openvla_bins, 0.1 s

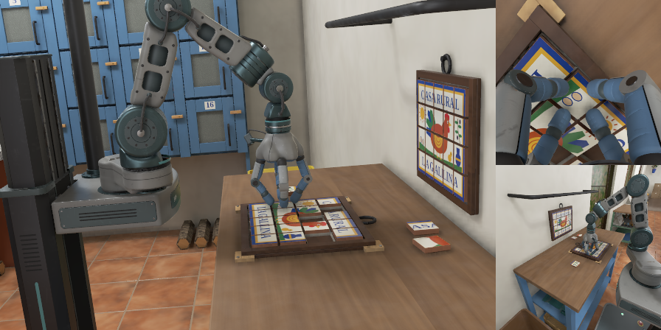R 82 77 1277, 7 97 22, 100 -8 1, 36, tips 0 -29 157, 27 0 156, 0 27 156, -27 0 156. Base. Camera 1224, -8 -97 -22

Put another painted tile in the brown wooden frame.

128 125 130 128 128 128 74 128 128 128 128 128 128 128 127 127 128 128 128 128 128 128
